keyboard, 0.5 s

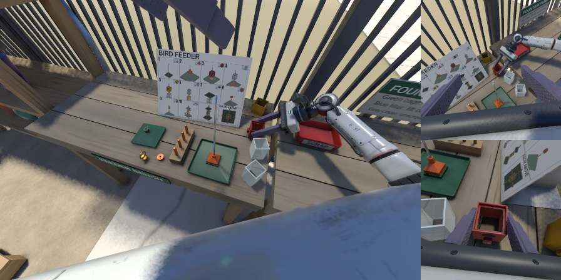R 202 493 427, -72 67 18, 24 -1 97, 59. L -34 60 244, 58 61 53, 67 0 -74, 128. Base. Head -12 54. Camera 542, 0 81 59, 100 0 0

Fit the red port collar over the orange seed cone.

R> a20 r71 s3 j1 x10
